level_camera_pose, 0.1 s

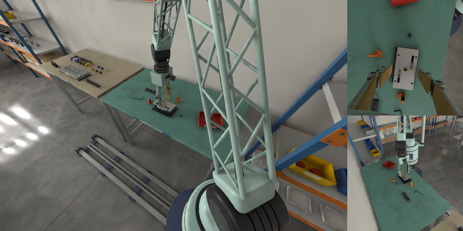R -69 597 688, 0 100 0, -52 0 -85, 94. Base. Head -21 48. Camera 685, 0 74 67, 100 0 0
R483649422500600500448500415094 B500500500 E500500

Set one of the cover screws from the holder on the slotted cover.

R479644428500600500443500418054
